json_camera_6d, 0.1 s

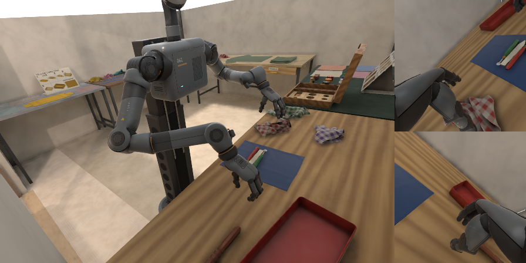R 167 195 677, 8 86 50, 77 26 -58, 44, tips 16 17 124, 26 77 125, 6 77 125, -15 77 121. L 393 -100 1062, 10 88 46, -61 -31 72, 96, tips 17 13 122, 29 -106 123, 6 -107 125, -18 -107 121. Base. Camera 1379, -11 -88 -47
{"right": {"position": [0.167, 0.195, 0.677], "rotation": [0.629, -0.431, 0.647, 0.774, 0.265, -0.576], "gripper": 0.044, "thumb": [0.016, 0.017, 0.124], "index": [0.026, 0.077, 0.125], "middle": [0.006, 0.077, 0.125], "ring": [-0.015, 0.077, 0.121]}, "left": {"position": [0.393, -0.100, 1.062], "rotation": [-0.783, 0.359, -0.509, -0.614, -0.312, 0.725], "gripper": 0.096, "thumb": [0.017, 0.013, 0.122], "index": [0.029, -0.106, 0.123], "middle": [0.006, -0.107, 0.125], "ring": [-0.018, -0.107, 0.121]}, "base": [0.000, 0.000, 0.000]}

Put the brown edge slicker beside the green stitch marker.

{"right": {"position": [0.149, 0.214, 0.650], "rotation": [0.643, -0.425, 0.637, 0.761, 0.257, -0.595], "gripper": 0.044, "thumb": [0.017, 0.016, 0.124], "index": [0.027, 0.077, 0.125], "middle": [0.006, 0.077, 0.125], "ring": [-0.016, 0.077, 0.120]}, "left": {"position": [0.393, -0.100, 1.061], "rotation": [-0.782, 0.359, -0.509, -0.614, -0.312, 0.725], "gripper": 0.096, "thumb": [0.017, 0.013, 0.122], "index": [0.029, -0.106, 0.123], "middle": [0.006, -0.107, 0.125], "ring": [-0.018, -0.107, 0.121]}, "base": [0.000, 0.000, 0.000]}
